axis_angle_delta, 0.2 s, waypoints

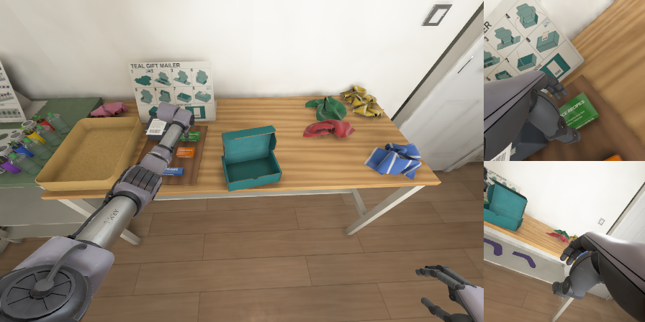R 537 -253 989, 24 38 -89, 75 51 42, 45, tips 15 17 124, 23 77 125, 5 77 125, -11 40 66, -27 38 59. L 561 714 875, 0 0 -100, -77 -64 0, 73, tips 15 -1 125, 24 -89 125, 5 -91 125, -11 -40 66, -27 -38 59. Base. Head 42 52. Camera 216 50 1529, 46 41 -79, 67 -75 0

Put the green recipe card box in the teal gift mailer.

right thumb: 0.0 0.0 0.0; index: 0.0 0.1 0.0; middle: 0.0 0.0 -0.1; ring: 0.0 0.0 0.0; little: 0.0 0.0 0.0
left position: 0.0 0.0 -2.0; rotation: 0.76 -0.63 0.11 0.1; gripper: 6.5; thumb: 0.0 -0.4 0.0; index: -0.1 0.6 0.0; middle: 0.0 0.5 0.0; ring: 0.0 0.0 -0.1; little: 0.0 0.0 0.0
base: 0.0 0.0 0.0
